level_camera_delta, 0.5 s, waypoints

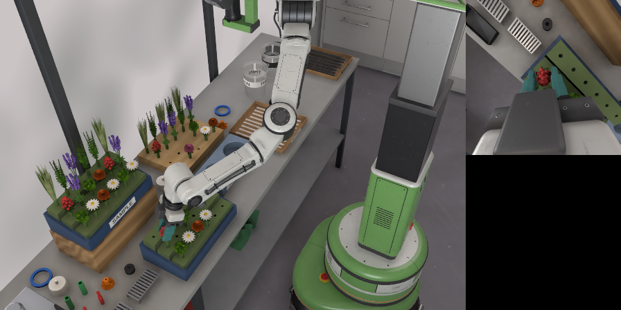R -273 1278 969, -31 94 -14, -40 0 91, 31. Base. Camera 2192, -3 70 71, 100 5 0

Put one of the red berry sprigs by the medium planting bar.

R500513500500500500498 B500500500
